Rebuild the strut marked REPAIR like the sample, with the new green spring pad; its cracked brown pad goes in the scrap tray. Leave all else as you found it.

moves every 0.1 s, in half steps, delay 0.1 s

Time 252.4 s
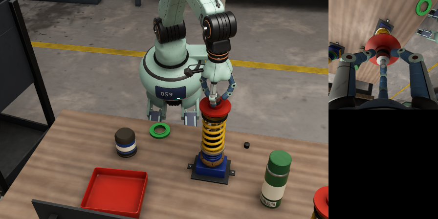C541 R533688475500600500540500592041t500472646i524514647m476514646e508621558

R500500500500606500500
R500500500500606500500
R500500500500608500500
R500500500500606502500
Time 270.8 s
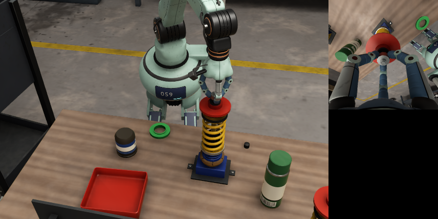C541 R533686475500600500498500600023t500481646i517510646m484510646e508621558

R500484500
R500470500
R500458500500502500500
R498446504500508500500
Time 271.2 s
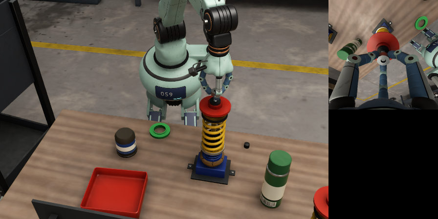C541 R533681475500600500498500600023t500481646i517510646m484510646e508621558

R497438514500516500500
R496432526500524500500
R497446542500526500500
R500468554500526500500
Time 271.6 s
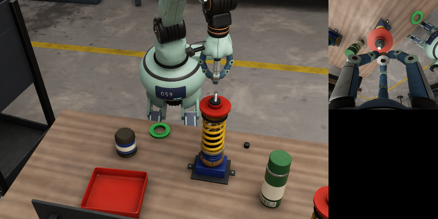C541 R533668479500600500512500599023t500481646i517510646m484510646e507619561

R506496564500526500500
R513524567500528500500i482487489m518489489
R520552561502532502500
R528574554502534502500
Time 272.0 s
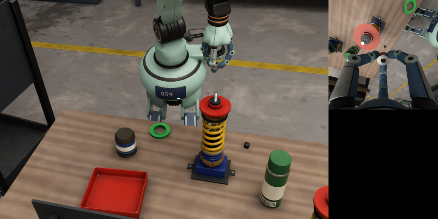C541 R535670493500600499533501594023t500481646i517510646m484510646e504612573

R529586544500536500500
R529592538500536500500
R526592528500536500500
R526596522500538500500
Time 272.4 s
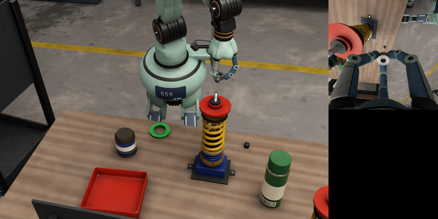C541 R542692503499600500560501580022t500481646i517510646m484510646e503610579

R523598518500538498500
R521598517500536498500
R519598513500536500500
R517598511500536500500
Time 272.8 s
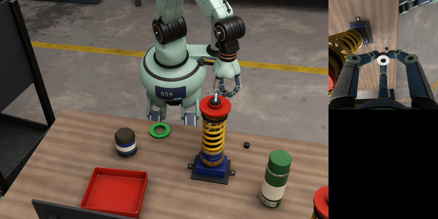C541 R546711507500600500578500563022t500481646i517510646m484510646e506611576

R515600507500536500500
R513600507500536500500m517489490
R510600505500536500500
R508600505498536500500
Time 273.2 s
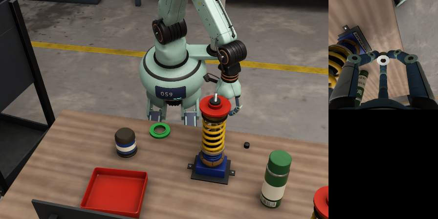C541 R549737508500600501594500535022t500481646i517510646m484510646e513618564

R508600503498538500500
R506600502500536500500
R504598502500534500500
R502592502500532498500
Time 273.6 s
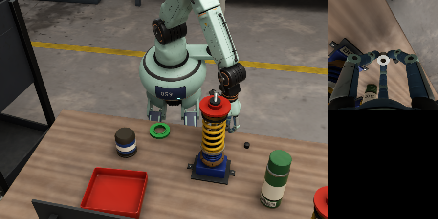C541 R551759509499600501600501508022t500481646i517510646m484509646e520628552

R500574500498524498500
R500558500498514500500
R500538502
R500520502t500511495i485491492m513491493
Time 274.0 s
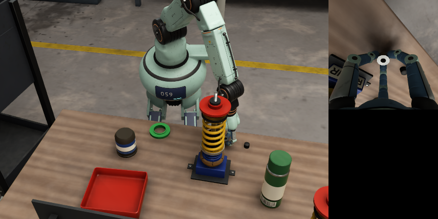C541 R551772509500600500600500496022t500481646i517510646m484509646e523635546

R500508500t500504499i495497498m504497498
Rt500499500i501500500m499501500
Rt500497500i503501500m498502500
Rt500495500i504502500m496502500
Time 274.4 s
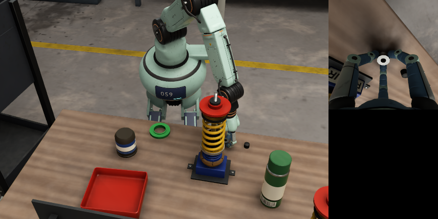C541 R551773509500600500600500496025t500480647i518511646m482510646e524636545

Rt500491500i507504500m493504500
Rt500491500i508504500m492504500
Rt500492500i508504500m492504500
R500500500t500495500
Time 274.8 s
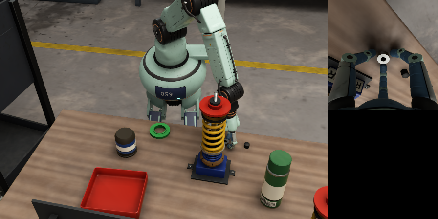C541 R551773509500600500600500496042t500470646i525514646m475514646e524636545

hold
Rt500507498i492496498m508496498
Rt500514496i483491494m516491494
Rt500516495i480488492m520489492
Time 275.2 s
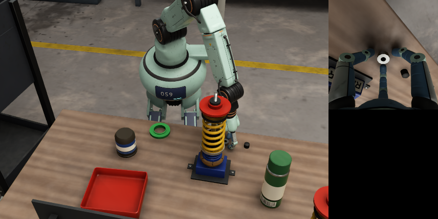C541 R551773509500600500600500496033t500475644i521512644m480512644e524636545

R500498500i486492494m514492494
R500484500t500503499i494497498m505497498
R500466500t500495502i505503502m495503502
R500440500t500485503i515509504m484509504
